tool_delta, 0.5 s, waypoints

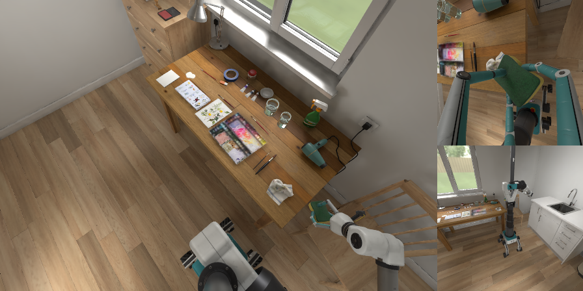R 450 991 177, -5 86 50, 7 50 -86, 39, tips 0 -15 199, 29 16 199, -27 14 199. Base. Camera 1965, 0 89 45, 100 0 0

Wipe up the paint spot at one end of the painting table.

R501501500500500500485t500504499i494498499m507497499 B500527500
